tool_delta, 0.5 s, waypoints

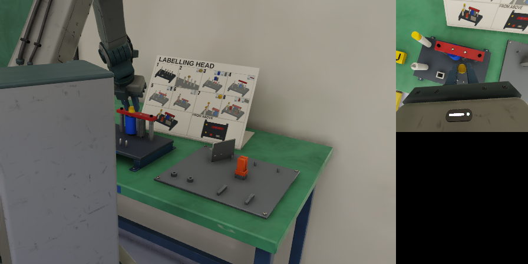R -190 344 1088, 10 85 52, 98 0 -19, 21. Base. Camera 497, 2 36 93, 100 -5 0

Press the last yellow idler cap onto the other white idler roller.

R512379505513500478479 B500500500
